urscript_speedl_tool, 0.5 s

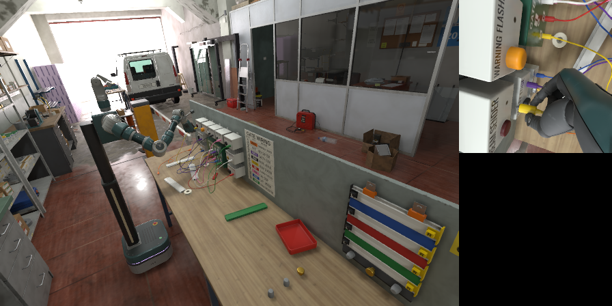R -362 597 1771, 17 44 88, 27 84 -47, 3, tips 15 35 124, 16 60 125, 7 45 64, -10 43 58, -21 42 52. Base. Camera 1763, -5 44 90, 99 11 0

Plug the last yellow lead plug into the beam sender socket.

speedl(in_tool([0.003, -0.001, 0.003, -0.03, 0.01, 0.04]), a=5)
rq_move(254)
set_thumb([0.000, 0.000, 0.000])
set_index([0.000, 0.000, 0.000])
set_middle([0.000, 0.000, 0.000])
set_ring([0.000, 0.000, 0.000])
set_little([0.000, 0.000, 0.000])
set_base([0.000, 0.000, 0.000])
